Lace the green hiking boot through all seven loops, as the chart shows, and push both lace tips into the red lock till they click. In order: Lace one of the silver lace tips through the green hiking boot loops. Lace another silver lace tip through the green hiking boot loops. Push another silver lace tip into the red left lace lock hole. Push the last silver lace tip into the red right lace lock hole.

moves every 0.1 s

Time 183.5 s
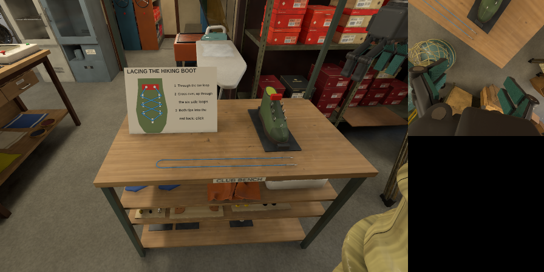C540 R606548368500600500594500535112e536451277

hold
B500500494
B500500479
R501500499 B500500462
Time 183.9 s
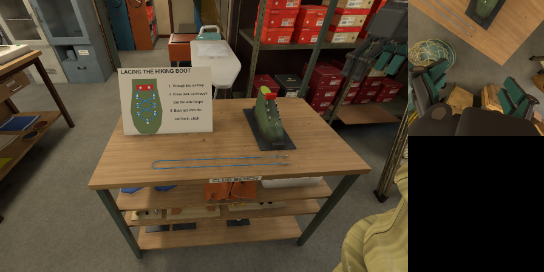C540 R606548368500600500594500535112e536451277

R502500498 B500500449
R502500498 B500500444
B500500447
R499499500 B500500460
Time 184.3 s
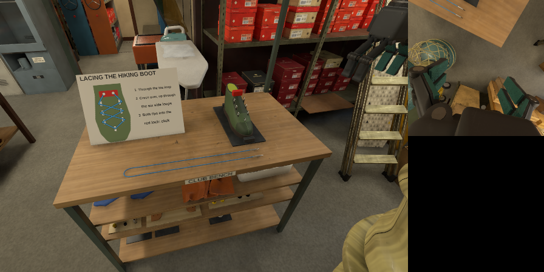C540 R606548368500600500594500535112e536451277

B500500479
R498499501
R497500502
hold
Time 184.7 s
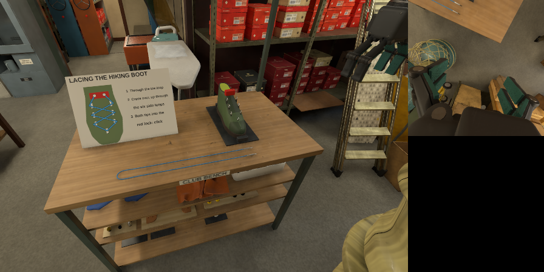C540 R606548368500600500594500535112e537451277

hold
hold
R499502500
R499509500e500509500
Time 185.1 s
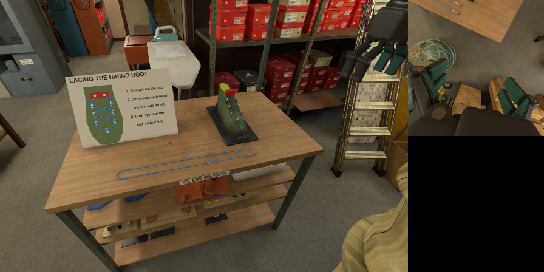C540 R606548368500600500594500535112e537451278

R500517500e500518500
R500523500e500522500
R500525500e501521501
R499524499e501521501
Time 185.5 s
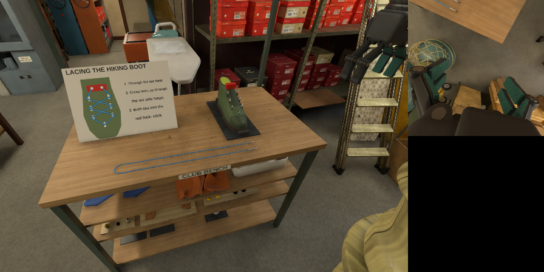C540 R606550368500600500594500535112e537450278

R499520499e500521500
R500519499e500521500
R500521499e500521500
R500520500e500521500
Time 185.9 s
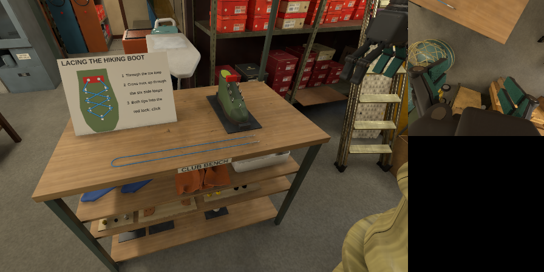C540 R606550368500600500594500535112e537450278

R500518500e500521500
R500513500e499520498
R500506499e499512498
hold
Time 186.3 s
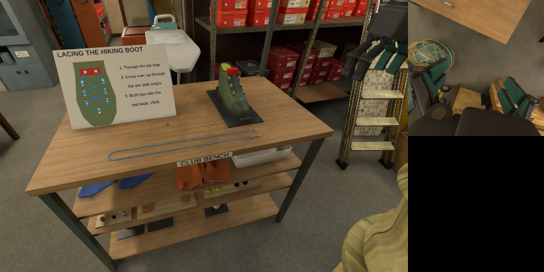C540 R606547368500600500594500535112e536451277

hold
R499501500
hold
R499500500500500500460
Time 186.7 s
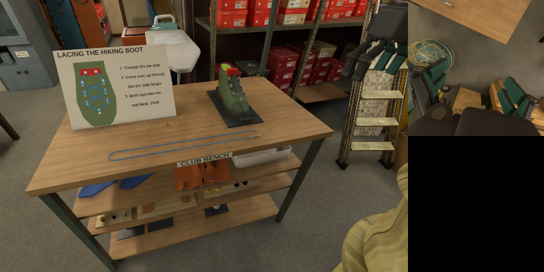C540 R606548368500600500594500535112e536451277

R495502502500498500460e497500502
R490506504501495501460e492501505
R482513508502490501460e483504509
R475518510502486501460e476507513
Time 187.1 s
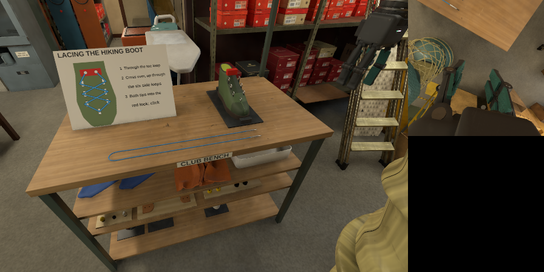C540 R600552371499600502589500545048e532452280

R470520512502484501461e473508515
R468522513503482502500e473509516
R468523513503482503500e479508513
R469522513503482503500e494503506
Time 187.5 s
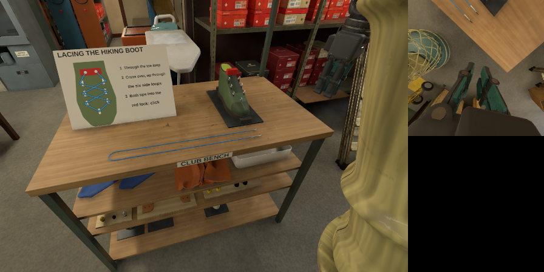C540 R587561376495600505574500567018e522455286

R469522512503482502500
R468522512503481503500
R468522513502481503500
R469523513502482503500
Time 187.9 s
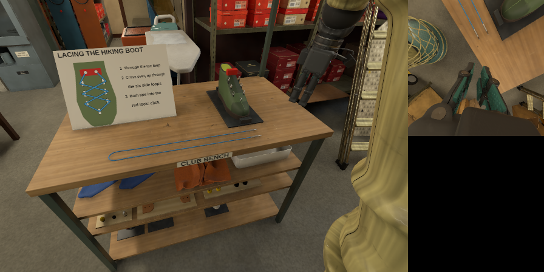C540 R573571382491599506553500585018e526455288

R470522512502482503500e516500508
R469522512502482504500e517500511
R470522512502482504500e519501513
R471523512501482504500
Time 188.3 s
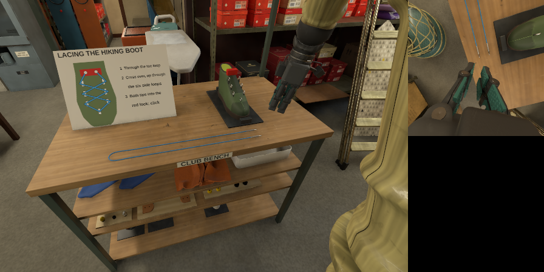C540 R560582387484599504528500596018e532455292

R471522512501482504500
R472522513501482504500
R472522512501482504500
R472522513500482504500e515509524
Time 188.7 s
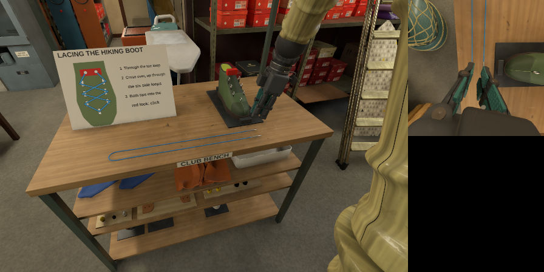C540 R548591393479598500500501600018e540458301

R472522513500483504500e512511526
R474524512500484503500
R480525509501487503500
R486526506501491502500
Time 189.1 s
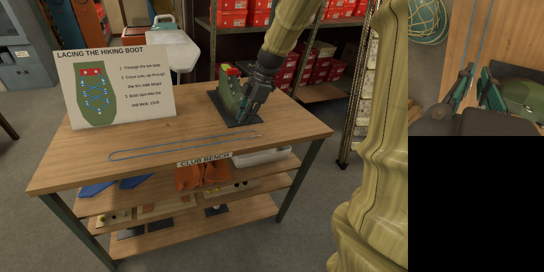C540 R538602398475597494479500598018e545463312

R493521503
R496515501500498501500e502506511
R499508500
hold
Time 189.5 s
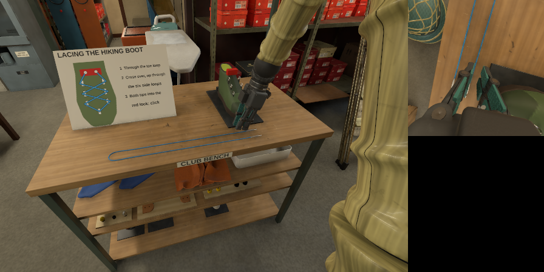C540 R537608398475597493476500597018e546466318

hold
hold
hold
R504502499
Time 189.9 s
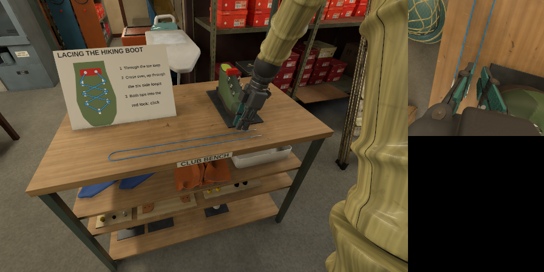C540 R537608398475597494476500597018e547466318

R508504498
R510506497
R508506498
R504503499
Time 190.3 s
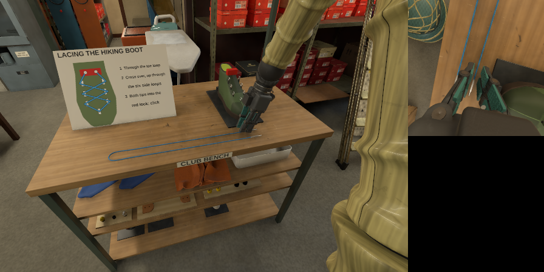C540 R540610398474596494476500597018e550466319

hold
hold
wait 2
R500501499
R500503499
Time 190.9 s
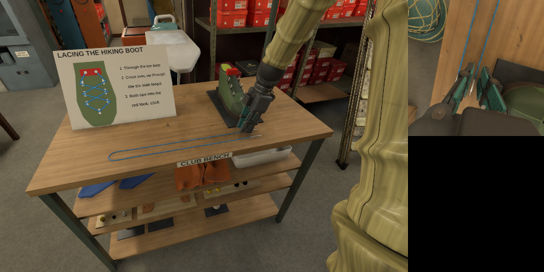C540 R541611397475597494476500597018e550466319

R500505500
R500506501
R500506500
R500500500500500500497
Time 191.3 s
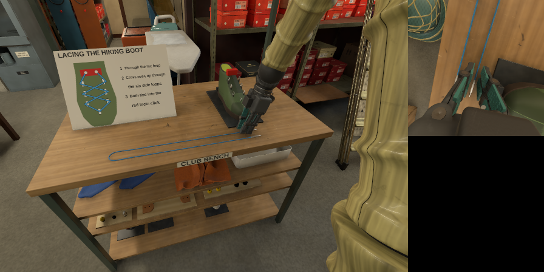C540 R541612398475597494476500597018e550467321

R500500500500500500496
R500500500500500500508
hold
hold
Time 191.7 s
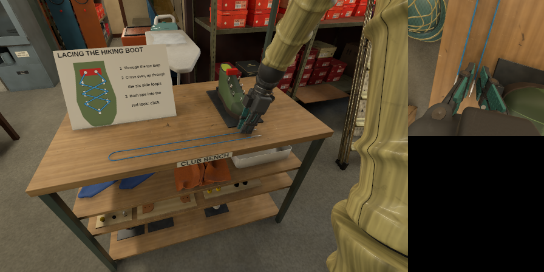C540 R541612397475597494476500597015e550467320

hold
R499500500500501500485
hold
hold
hold
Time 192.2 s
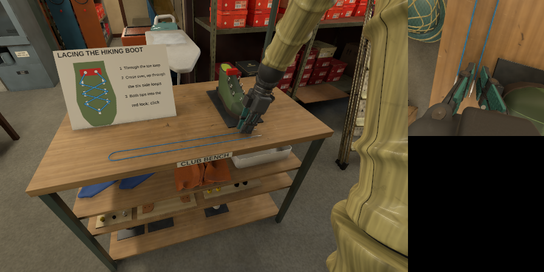C540 R541612398475597494477500597014e550467320

hold
hold
hold
hold
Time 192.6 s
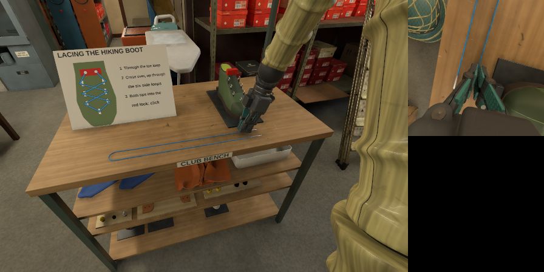C540 R541612397475597494476500597005e550467320

R499495500
R496488501501499500500
R487481505503499501500
R477477509505500502500
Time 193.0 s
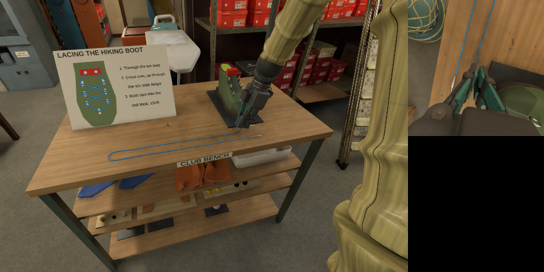C540 R537606399474596497476497597005e549465317

R467478514506500503500e491494489
R459480518508499504500e492496492
R454482521509499505500e494497495
R454482520510500506500e496498496
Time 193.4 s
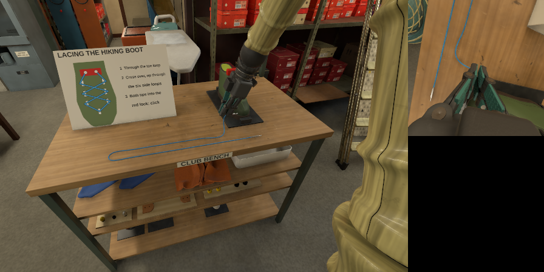C540 R519598407469595507475484596005e545463313

R456483519510500506500e498498497
R463482519510499505500e503499498
R481481518509499505500
R501482515509500505500
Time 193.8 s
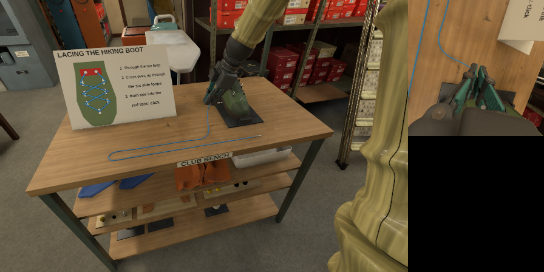C540 R507590415462591520476470592005e546462312

R519486512507500505500
R530491510505500503500
R530498510503500501500e526503502
R523503508e515504504
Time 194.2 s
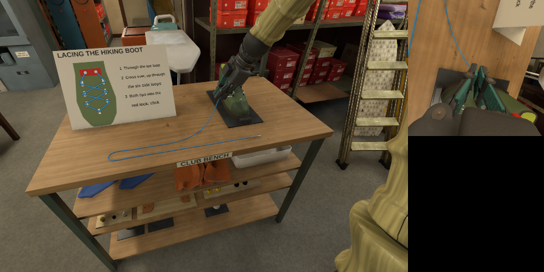C540 R518587420459588525477463590005e559462311

R515504506e508503504
R510502504e505502503
R505500502e502501501
R501500500
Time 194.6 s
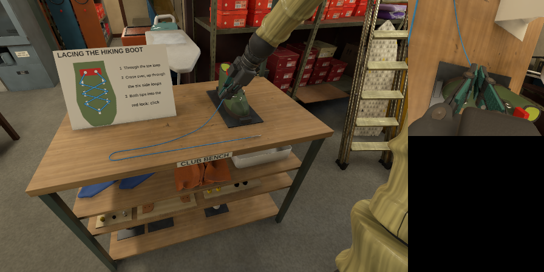C540 R522588421459588525477463590005e563464313

hold
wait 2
R501500500
R503502500
R504503501
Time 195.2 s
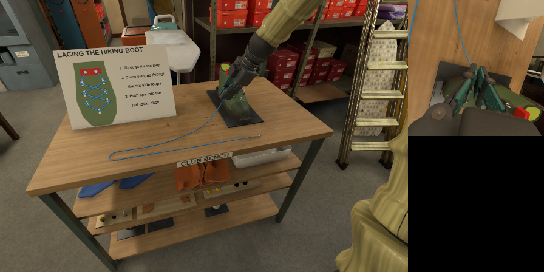C540 R523588421459588526477463590005e563464313

R504503501500499501500
R503503501
R504503500
R504503500
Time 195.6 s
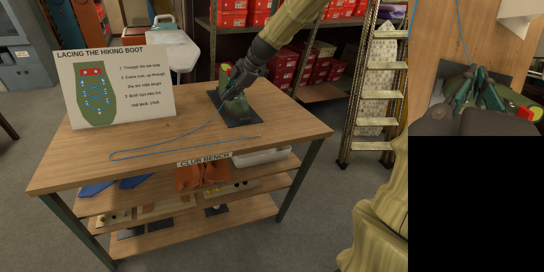C540 R524590422458587525477463590005e566465314

R504503501
R504503501
R504502501500500499500
R504501501e496499501
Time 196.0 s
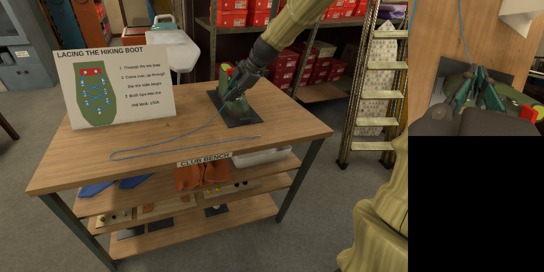C540 R527591422459588525476463590005e567465315

R504501501501500499500
R504501501501501498500
R505501501
R504500502
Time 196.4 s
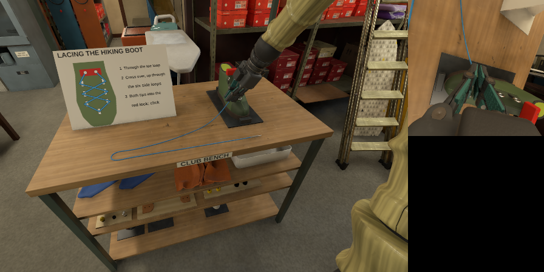C540 R529592423461588526476463590005e566465315

R505500502500500499500
R505501501500500498500
R504501501501501498500
R504500501
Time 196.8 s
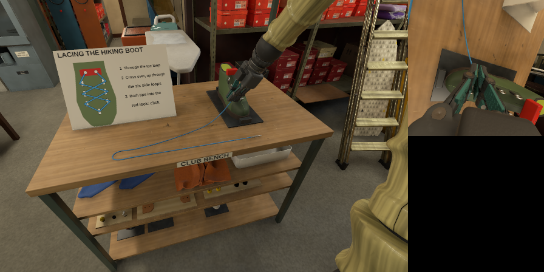C540 R531592423463589527476463590005e565465315

R505500501
R506500502500500499500
R505501502
R503500501
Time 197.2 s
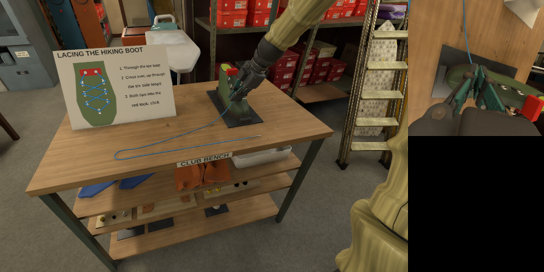C540 R533593424463589527476463590005e565465316

hold
hold
hold
hold
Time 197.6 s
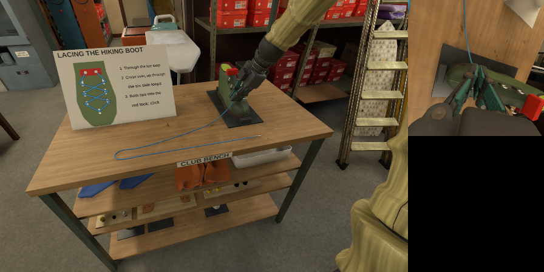C540 R534593424464589527476463590005e566465316

R500500499500500500510
R500500499500500500509
hold
R499500500
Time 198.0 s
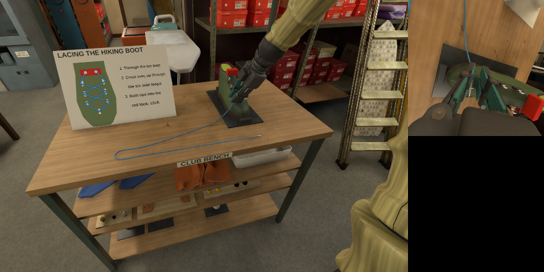C540 R534593424464589527476463590015e566465315

R499499500
R499495498
R500492496
R500490495
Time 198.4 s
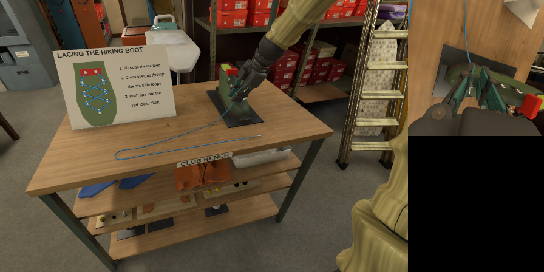C540 R533591423464589527476463590015e565465314

R500491496e494495492
R500494498e494497495
Re498499498
hold
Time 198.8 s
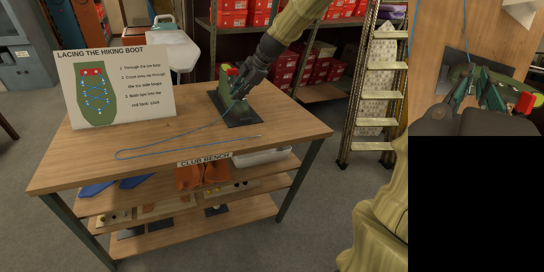C540 R534588422464589527476463590015e564463312

R500500500
R500500500500500499500
R504499501502501495500
R509499503503502491500
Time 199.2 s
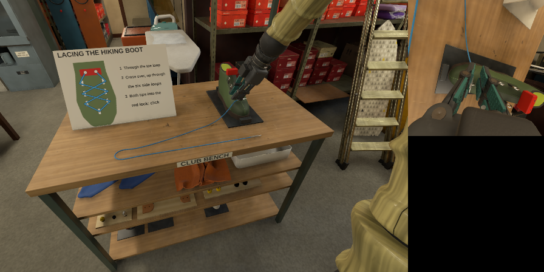C540 R534589423465589528476463590015e561463311

R513499504504502487500
R516500506505502483500
R517500507506503482500
R516500506506503482500
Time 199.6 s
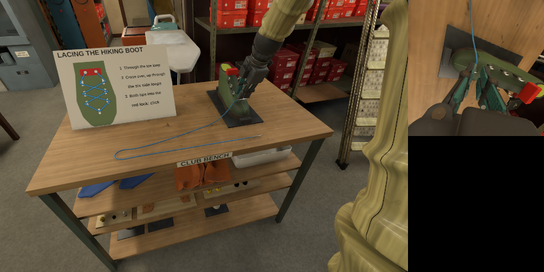C540 R541588425488593535470462588015e543461309

R517501506506503482500
R516502506506503483500
R511507506505502487500
R506511506503502492500e467512508
